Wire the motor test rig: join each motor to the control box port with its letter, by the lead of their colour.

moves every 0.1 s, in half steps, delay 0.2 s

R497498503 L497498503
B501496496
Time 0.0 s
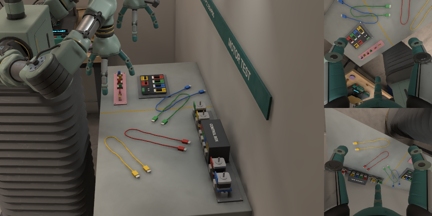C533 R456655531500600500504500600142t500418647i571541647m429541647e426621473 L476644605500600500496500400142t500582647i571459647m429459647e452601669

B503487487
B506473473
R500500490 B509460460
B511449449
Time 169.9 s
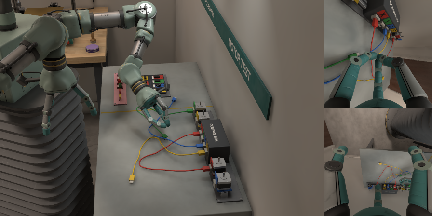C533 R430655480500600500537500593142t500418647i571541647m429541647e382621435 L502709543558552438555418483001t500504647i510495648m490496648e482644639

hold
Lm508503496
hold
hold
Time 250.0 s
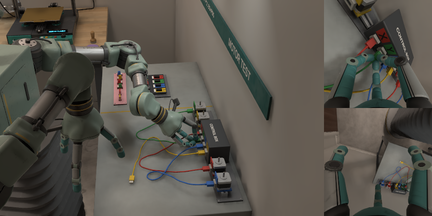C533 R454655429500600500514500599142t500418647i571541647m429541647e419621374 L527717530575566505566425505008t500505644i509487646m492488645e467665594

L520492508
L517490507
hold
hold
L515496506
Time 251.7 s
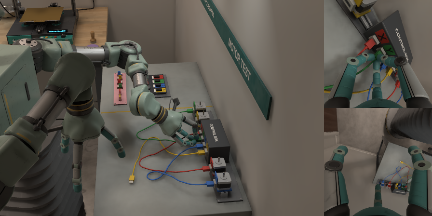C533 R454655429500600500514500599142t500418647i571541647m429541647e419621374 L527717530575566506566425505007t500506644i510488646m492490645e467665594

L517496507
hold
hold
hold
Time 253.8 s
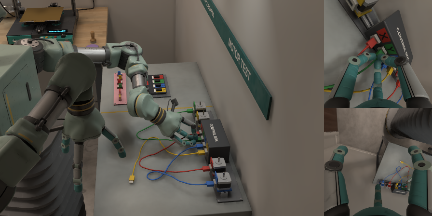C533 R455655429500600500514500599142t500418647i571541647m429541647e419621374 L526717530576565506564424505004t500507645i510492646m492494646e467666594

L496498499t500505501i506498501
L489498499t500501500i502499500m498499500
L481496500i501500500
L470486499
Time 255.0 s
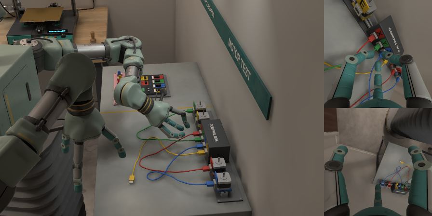C533 R455655429500600500514500599142t500418647i571541647m429541647e419621374 L516704530576564506564424505021t500518647i516491647m484491646e467660597

L479416602503496508500
L479418608
L480422610499498504500
L480424612
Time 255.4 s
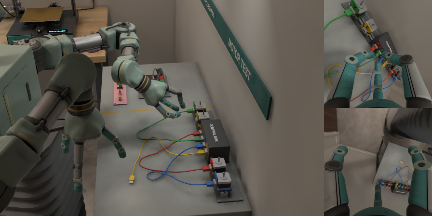C533 R455655429500600500514500599142t500418647i571541647m429541647e419621374 L513693541573567508567426505021t500518647i516491647m484491646e461650608

L483426613
L485428614
L486432616499502498500
L489438618498502494500
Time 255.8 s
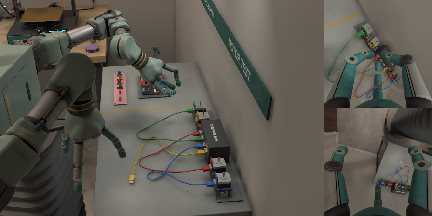C533 R455655429500600500514500599142t500418647i571541647m429541647e419621374 L510681559572569509569428506021t500518647i516491647m484491646e448644623

L494442620497504492500
L500454614499504490500
L508472599499504490500
L513490571
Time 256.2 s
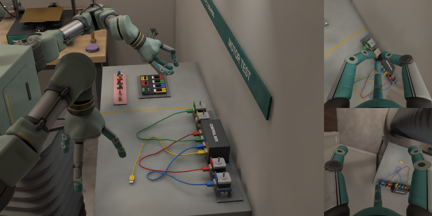C533 R455655429500600500514500599142t500418647i571541647m429541647e419621374 L508670577573568508568427506021t500518647i516491647m484491646e431643635

L514502542
L511504520501500497500
L506504504
hold
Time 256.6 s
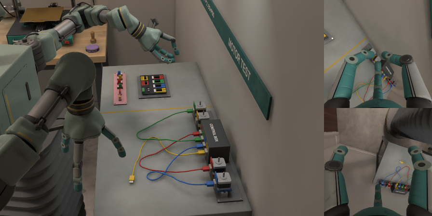C533 R455655430500600500514500599142t500418647i571541647m429541647e419621374 L510666593576565505565424505021t500518647i516491647m484491646e419644641

hold
L497498499
hold
hold
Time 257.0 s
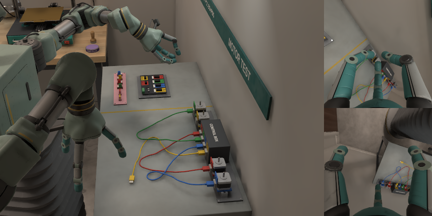C533 R455655430500600500514500599142t500418647i571541647m429541647e419621374 L511667594576564506564423505021t500518647i516491647m484491646e419644641

hold
hold
L497496497
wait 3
B500501501
B498509511
B493523528
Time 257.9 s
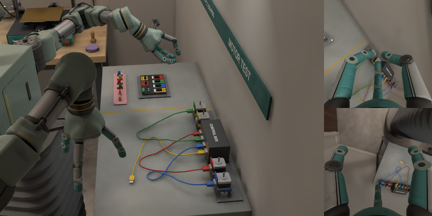C533 R455655430500600500514500599142t500418647i571541647m429541647e419621374 L511667594576564506564423505021t500518647i516491647m484491646e419644641

B488538547
B485547558
B484548560
B486542551
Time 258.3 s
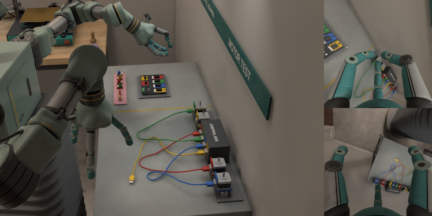C533 R459656441500600501507499600142t500418647i571541647m429541647e427621386 L504666609576564512564424509021t500518647i516491647m484491646e408644652

L500492486 B491528534
hold
hold
hold
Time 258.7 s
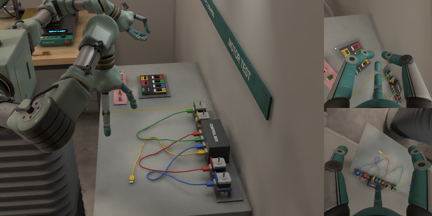C533 R461654479500600499492501600142t500418647i571541647m429541647e439621413 L481668651574564521561423520021t500518647i516491647m484491646e383644674

hold
hold
hold
hold
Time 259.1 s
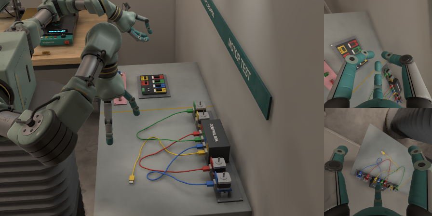C533 R463656472499600501493499600142t500418647i571541647m429541647e439621412 L484666644573564522562423518021t500518647i516491647m484491646e384644673

hold
hold
hold
hold
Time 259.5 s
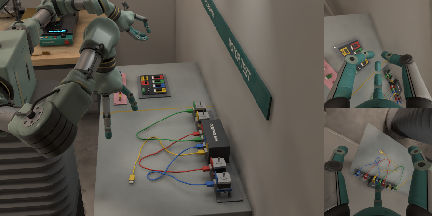C533 R462655476500600500493500600142t500418647i571541647m429541647e439621413 L482667648573564522562423519021t500518647i516491647m484491646e383644674

hold
hold
hold
Re492484499
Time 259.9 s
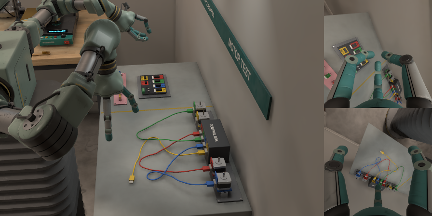C533 R462655475500600500493500600142t500418647i571541647m429541647e439621413 L483667647573564522562424519021t500518647i516491647m484491646e383644674

Re481468496
Re474452497
Re472450497
Re472450499
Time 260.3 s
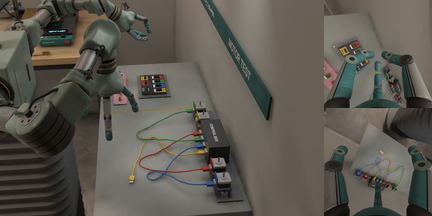C533 R462655475500600500493500600142t500418647i571541647m429541647e438619413 L483667647573564522562424519021t500518647i516491647m484491646e383644674

Re472450501
Re470448505
Re469446507
Re475454509
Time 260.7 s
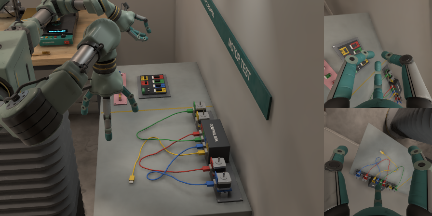C533 R462655475500600500493500600142t500418647i571541647m429541647e433611412 L483667647573564522562423519021t500518647i516491647m484491646e383644674

hold
hold
hold
hold
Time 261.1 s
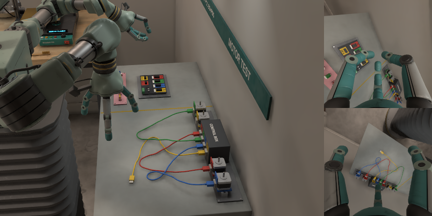C533 R462655475500600500493500600142t500418647i571541647m429541647e429603413 L483667647573564522562423519021t500518647i516491647m484491646e383644674

R501498506494502501500t500505500i496498500m504498500
R504500516486502501500t500512500i490494500m510494500
R508520535474504501500i490494500m510494500
R514546553464506502500t500509499i491495499m509495499
R517574569456508501500t500506500i491495500m509495500
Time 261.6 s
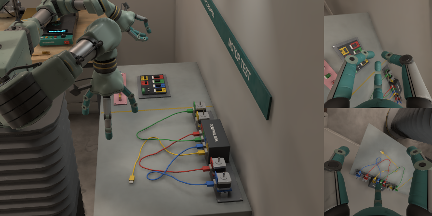C533 R463655475499600498493502600137t500424647i566538647m434538647e430602415 L483667647573564522562423519021t500518647i516491647m484491646e383644674

R522592574452508501500t500506500i490494500m510495500
R522602576452508501500t500506500i490494500m510494500
R522610574454508501500t500507500i490494500m510494500
R520614570456508499500t500507500i490494500m510494500
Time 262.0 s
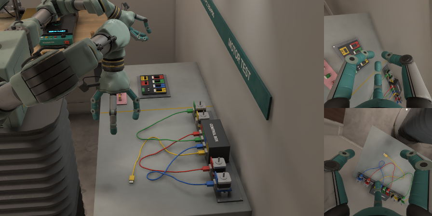C533 R466665484498597476497524597111t500434647i554531647m446531647e442598433 L483667647573564522562424519021t500518647i516491647m484491646e383644674

R519618568456506499500t500508500i490494500m510494500
R519622564458506499500t500508500i490494500m510494500
R519624560458506499500t500509500i490494500m510494500
R516628553457506497500t500509500i489494500m511494500
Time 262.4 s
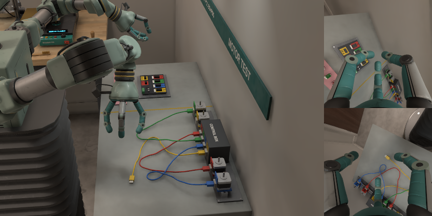C533 R469683496495587452501549587087t500443647i542524647m458524647e457604460 L483667647573564522562424519021t500518647i516491647m484491646e383644674

R515626545459504496500t500511500i489494500m511494500
R511612529466504498500t500512500i489494500m511494500
R507592513474502497500t500512500i489494500m511494500
R504562500t500512500i495497500m505497500e505570544
